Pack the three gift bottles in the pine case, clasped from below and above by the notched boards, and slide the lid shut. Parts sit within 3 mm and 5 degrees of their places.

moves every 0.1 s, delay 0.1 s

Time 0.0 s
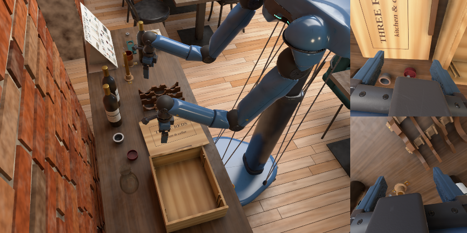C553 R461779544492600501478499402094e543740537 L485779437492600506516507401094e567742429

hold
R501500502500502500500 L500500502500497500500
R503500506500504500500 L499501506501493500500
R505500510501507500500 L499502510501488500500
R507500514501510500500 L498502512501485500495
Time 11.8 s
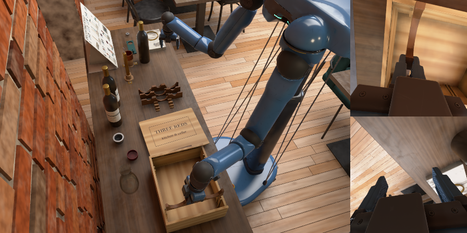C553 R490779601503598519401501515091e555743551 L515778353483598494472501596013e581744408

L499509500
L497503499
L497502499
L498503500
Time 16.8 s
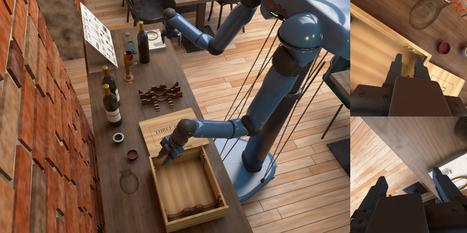C553 R493778613504598520402500519091e555743558 L484773399456589487441483579027e583747429

B505450460
B505446456
B505443453
B505441452
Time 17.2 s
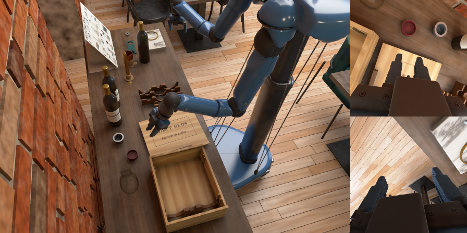C553 R505779650507598518405501531091e559743585 L469773439455589492452484586027e571747453

B505442452
B504445454
B504448457
B504453462
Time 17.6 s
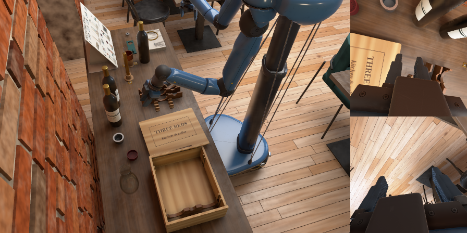C553 R524780689509598517411501545091e569743616 L458773485454589498465484592027e561747484

B504461468
L500500497 B504470475
B503480483
B501490491
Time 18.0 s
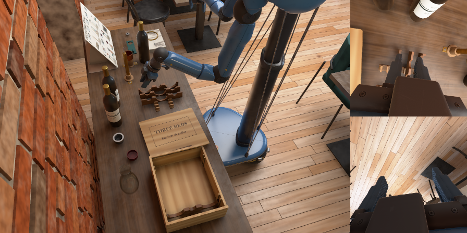C553 R540780712511598516415501553091e578743637 L455773515454589502473484595027e557747506

hold
hold
hold
hold
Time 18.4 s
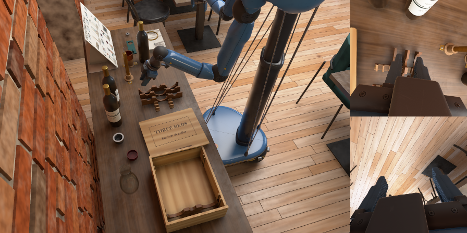C553 R541779712511598516415501553091e579743640 L455773516454589503474483595027e557747510

hold
hold
hold
hold
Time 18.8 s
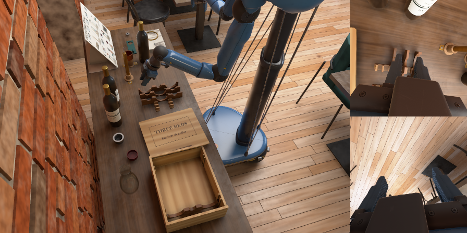C553 R541780713511598516415501553091e579743640 L455773517454589503474484595027e557747510

L501501498
L504509499499500497500
L509518500498500493500
L514528501497500488500
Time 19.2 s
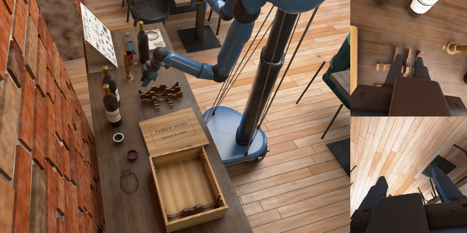C553 R541779712511598516415501553091e579743640 L456776516457590502474485595027e557747510

L518535500496500486500
L519537498496501486500
L518534497496501487500
L513526498497500491500
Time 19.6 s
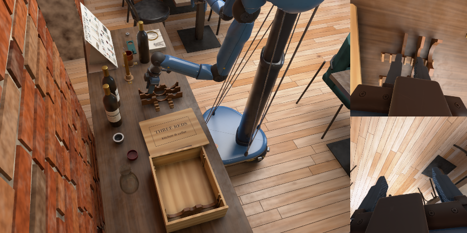C553 R541779713511598516415501553091e579743640 L463791516476597497472496596027e556747510

L507519499499500495500
L503510500
L501502500500500499500
L501500500
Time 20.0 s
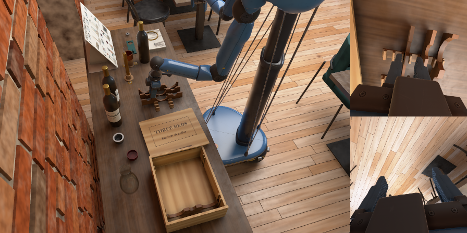C553 R541779713511598516415501553091e579743640 L466798516483598495472500596027e555747510

hold
L501502499
L501510499
L501518498
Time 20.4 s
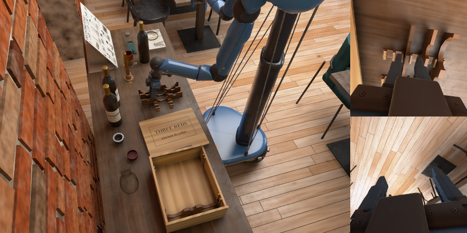C553 R541779713511598516415501553091e579743640 L466799516484599495472500596027e555747510

L500519499
L500516500
L500509500
L500503500
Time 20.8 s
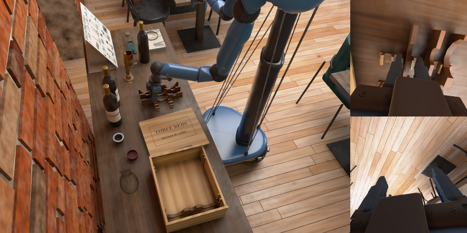C553 R541779713511598516415501553091e579743640 L467807515484599495472500596027e556747510

hold
L500499500500501501473
hold
L500500499500500500500
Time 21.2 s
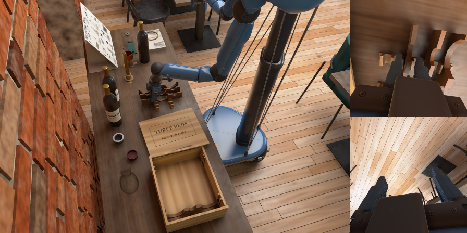C553 R541779713511598516415501553091e579743640 L467807515483598496473500596027e556747510

hold
L500500500
hold
L500498500
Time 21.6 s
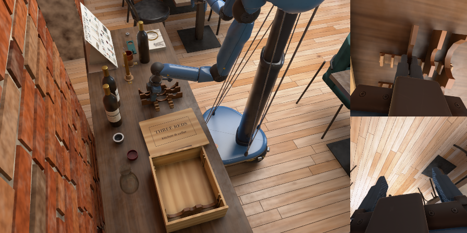C553 R541779713511598516415501553091e579743640 L466807515483598495473500596007e556747510

L500489500
L500480500
L501477500
L501480500
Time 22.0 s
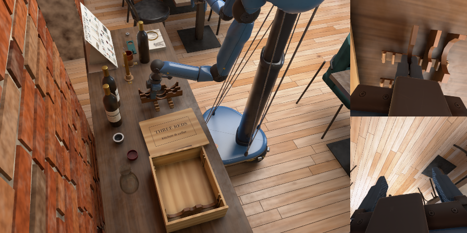C553 R541779713511598516415501553091e579743640 L466801515483598496473500596007e556747510

L500488500
hold
hold
hold
L501491495
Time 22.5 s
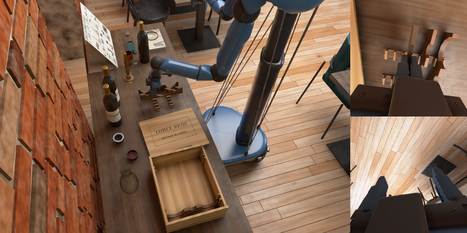C553 R541779713511598516415501553091e579743640 L467797515483598495473500596007e556747510

L502482487
L504481474
L506485462500500499500
L507488454
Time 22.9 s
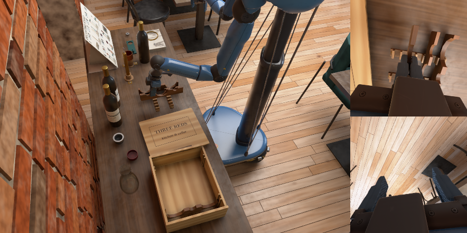C553 R541779713511598516415501553091e579743640 L467791509483598496473500596007e556747509

L507489451
L507490451499499499500
L508490451
L509490451
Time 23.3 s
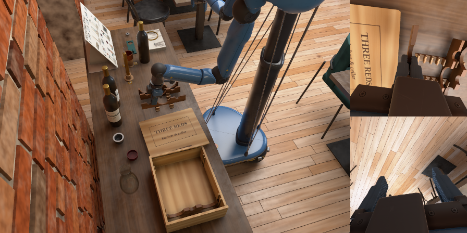C553 R541779713511598516415501553091e579743640 L471786488484599496473499596007e556747505

L509490451
L509490451
L510491451
L510491451
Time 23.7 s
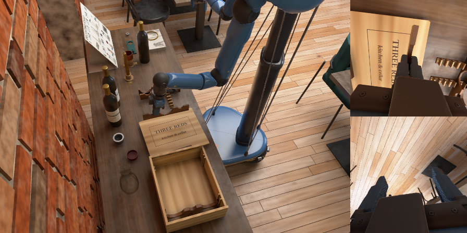C553 R541779713511598516415501553091e579743640 L475782467484599496472500596007e554747500

L510491452
L510490452
L511490452
L512491452
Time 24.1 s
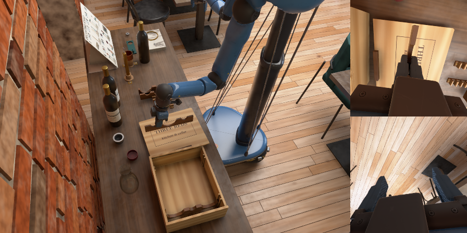C553 R541779713511598516415501553091e579743640 L480778445484599496472500596007e551745493

L512491452
L513491452
L513492452
L513492452
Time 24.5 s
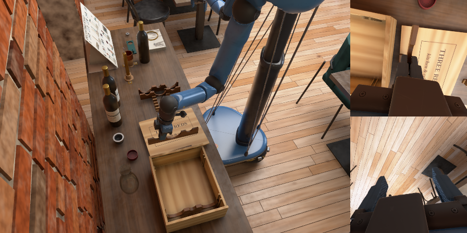C553 R541779713511598516415501553091e579743640 L485774424484599496472500596007e547741482

L512493454499500501500
L511501460
L509509469
L506514483
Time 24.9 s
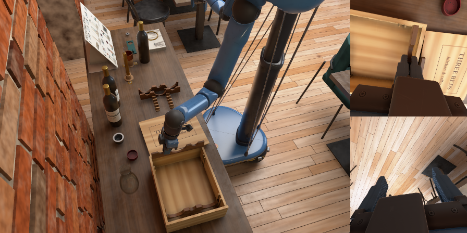C553 R541779713511598516415501553091e579743640 L491773405483598495473500596007e545736470

L502515495
L500510501
L500503501
hold
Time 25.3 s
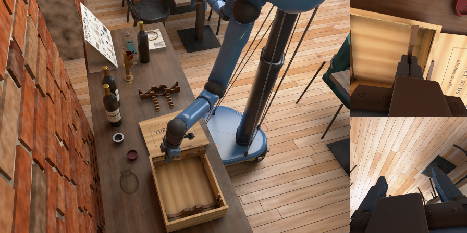C553 R541779713511598516415501553091e579743640 L492778400483598495472500596007e546735468

hold
L502506500
L503511501501500500500
L502509501
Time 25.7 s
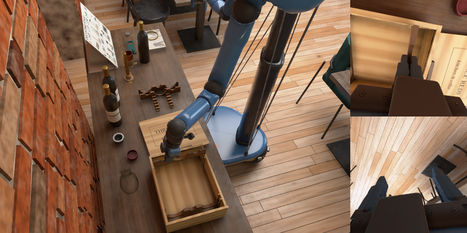C553 R541779713511598516415501553091e579743640 L493779400483598495472500596007e546735469

L499504500
L497502499
L497503499
L499506500
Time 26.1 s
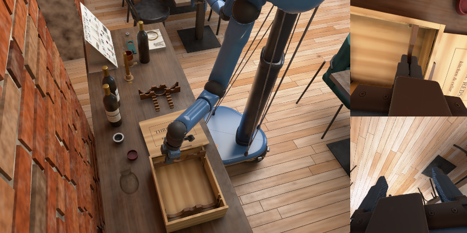C553 R541779713511598516415501553091e579743640 L492782400483599496472500596007e546735469

L500509500
L501513500
L501516500
L500522500
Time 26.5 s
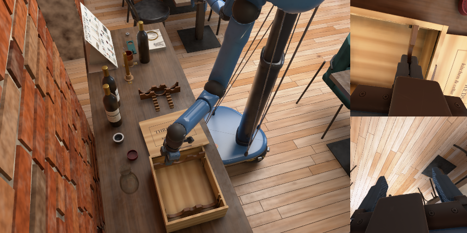C553 R541779713511598516415501553091e579743640 L492787400483599496472500596007e546735469

L500528500
L500530500
L500528500
L501523500
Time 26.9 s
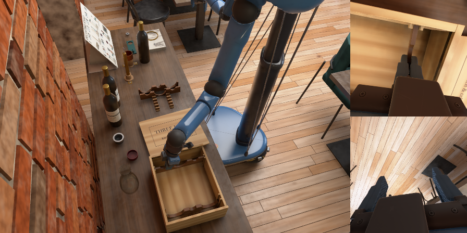C553 R541779713511598516415501553091e579743640 L492798400484599496472499596007e546735469

L501517500
L500512500
L500509500
L500503500
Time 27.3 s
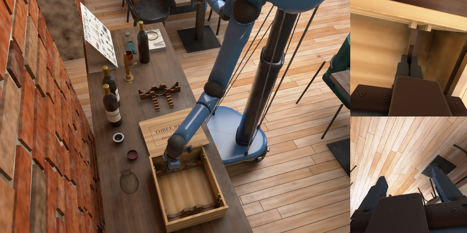C553 R541779713511598516415501553091e579743640 L492807400483599496472500596007e546735468

L501500500
hold
L500500500
hold
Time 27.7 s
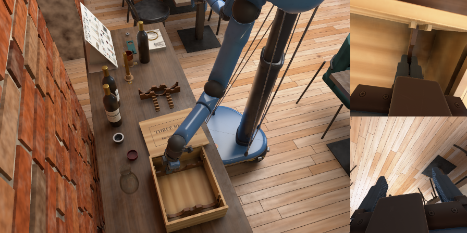C553 R541779713511598516415501553091e579743640 L492807400483598496472500596007e546735468

hold
L500500500500500500518
hold
hold
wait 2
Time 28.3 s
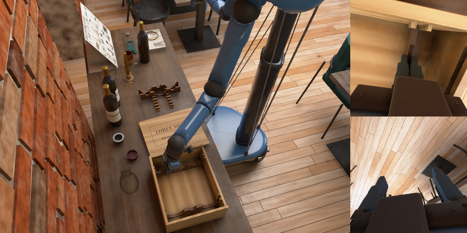C553 R541779713511598516415501553091e579743640 L492807400483598496472500596012e546735468

hold
L500494500
L500483500
L500472500
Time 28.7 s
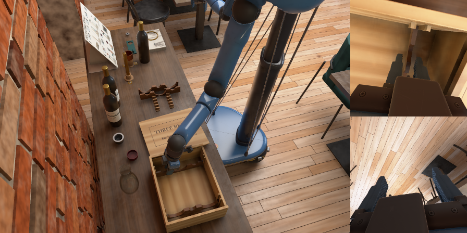C553 R541779713511598516415501553091e579743640 L492805400483598495472500596025e546735468

L500464500
L497459501500501502508
L490456503500503505500
L482462511500506509523
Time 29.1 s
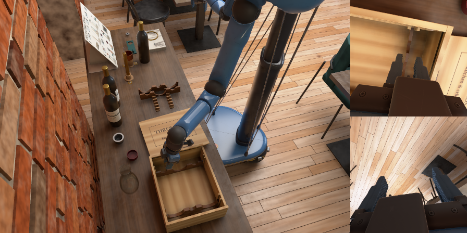C553 R541779713511598516415501553091e579743640 L491789400481598495473500596025e547736470

L473474523499508512500
L469487533500508513533
L468494540500508513500
L468496543500508513516
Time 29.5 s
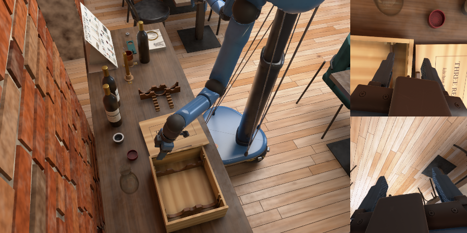C553 R541779713511598516415501553091e579743640 L479779411464593497485497599059e547738474

L468496543501508512500
L469496543501508512512
L469496543500508513500
L470496543500508513510
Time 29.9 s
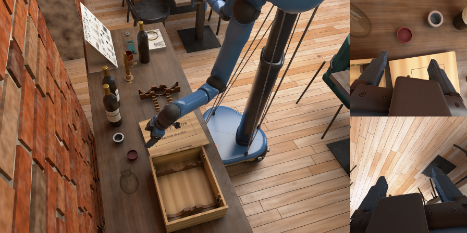C553 R541779713511598516415501553091e579743640 L465777430447585503497495600083e550742484

L471496544500508512500
L471496544500508512500
L471496544501507513500
L472495544501507513500
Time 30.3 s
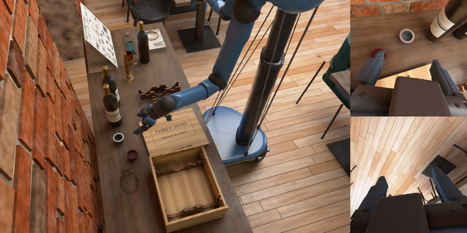C553 R541779713511598516415501553091e579743640 L452775449433574509510497599093e552745492

L472495544500508512500
L472497541500507511500
L473499537500506509500
L476501528500504507500
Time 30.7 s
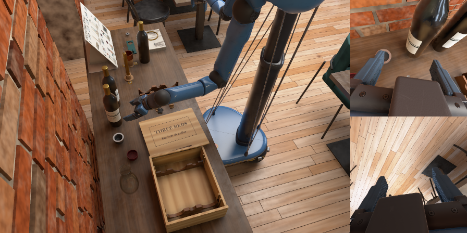C553 R541779713511598516415501553091e579743640 L439774468423562517521499598093e553746497

L480504517500502504500
L487506508501501502500
hold
L499500500
